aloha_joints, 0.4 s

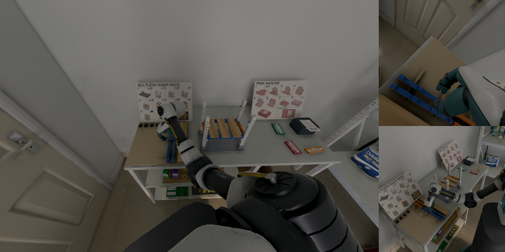R joints 34 3 82 26 -101 -54, 540 -193 116, -7 -16 -98, 48 86 -17, 19, tips 15 30 124, 24 64 126, 6 64 125, -10 40 66, -22 39 59. Torso joints 457. Base. Camera 61 -46 712, 59 -37 -71, -53 -85 0
[0.595, 0.046, 1.436, 0.451, -1.759, -0.940, 0.20, 0.015, 0.030, 0.124, 0.024, 0.064, 0.126, 0.006, 0.064, 0.125, -0.010, 0.040, 0.066, -0.022, 0.039, 0.059, 0.457, 0.000, 0.000, 0.000]

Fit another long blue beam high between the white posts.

[0.586, 0.030, 1.323, 0.417, -1.660, -0.971, 0.20, 0.015, 0.030, 0.125, 0.024, 0.064, 0.126, 0.006, 0.064, 0.125, -0.010, 0.040, 0.066, -0.022, 0.039, 0.059, 0.457, 0.000, 0.000, 0.000]
